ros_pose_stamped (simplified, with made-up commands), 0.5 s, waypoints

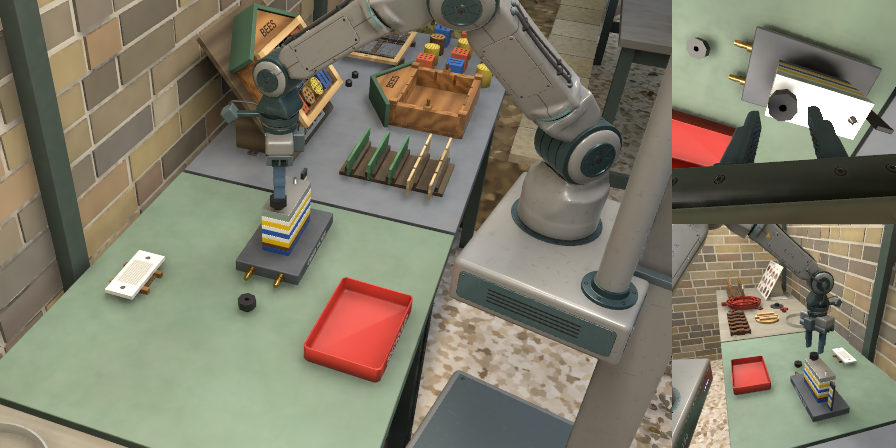R 523 229 183, -1 0 -100, 59 -81 -1, 46. Base. Camera -134 1168 944, 40 -70 -60, -85 -52 5
pose: {position: {x: 0.5227, y: 0.2294, z: 0.1827}, orientation: {x: -0.952, y: -0.307, z: 0.002, w: 0.003}}
gripper: {position: 0.0455}
base: {forward: 0.0000, left: 0.0000, turn_left: 0.000}

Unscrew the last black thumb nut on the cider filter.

pose: {position: {x: 0.5231, y: 0.2307, z: 0.1488}, orientation: {x: -0.950, y: -0.312, z: 0.002, w: 0.003}}
